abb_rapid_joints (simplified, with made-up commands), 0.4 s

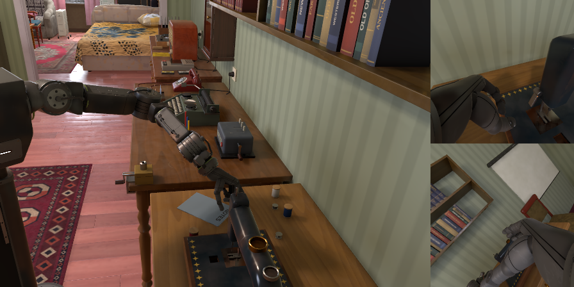R joints 42 37 -11 143 -114 62 -71, 407 -39 485, -3 100 -3, 100 3 -4, 81, tips 13 -10 103, 18 89 104, 3 90 105, -11 90 102, -24 88 86. L joints 10 77 -20 100 40 -44 99, 553 489 148, 47 -33 -82, -58 -82 0, 17, tips 13 -15 104, 17 -26 80, 5 -64 105, -8 -34 56, -17 -33 50. Torso joints 705. Camera 1065 -145 741, -61 66 -44, 72 69 5
T_ROB_R: MoveAbsJ [41.6,37.1,-10.8,143.0,-113.6,61.5,-71.3], v10, fine, tool0;
T_ROB_R: g_MoveTo 80.6;
T_ROB_R: Set_thumb [12.5,-10.3,103.3];
T_ROB_R: Set_index [17.8,89.0,104.3];
T_ROB_R: Set_middle [3.3,89.6,105.3];
T_ROB_R: Set_ring [-10.6,89.9,102.2];
T_ROB_R: Set_little [-23.6,87.9,85.8];
T_ROB_L: MoveAbsJ [9.9,77.4,-19.8,100.4,39.7,-44.0,98.7], v10, fine, tool0;
T_ROB_L: g_MoveTo 17.0;
T_ROB_L: Set_thumb [12.8,-15.2,104.2];
T_ROB_L: Set_index [16.7,-26.0,79.7];
T_ROB_L: Set_middle [5.2,-63.6,104.8];
T_ROB_L: Set_ring [-8.3,-33.8,55.9];
T_ROB_L: Set_little [-17.3,-32.5,50.2];
Set_torso [705.4];

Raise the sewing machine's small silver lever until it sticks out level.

T_ROB_R: MoveAbsJ [41.5,37.1,-10.7,143.0,-113.6,61.5,-71.3], v10, fine, tool0;
T_ROB_L: MoveAbsJ [19.0,62.1,-24.7,89.1,32.4,-44.7,91.6], v200, fine, tool0;
T_ROB_L: g_MoveTo 17.4;
T_ROB_L: Set_thumb [12.9,-15.1,104.2];
T_ROB_L: Set_middle [5.2,-63.7,104.9];
T_ROB_L: Set_ring [-8.4,-33.3,55.2];
T_ROB_L: Set_little [-17.0,-32.5,50.3];
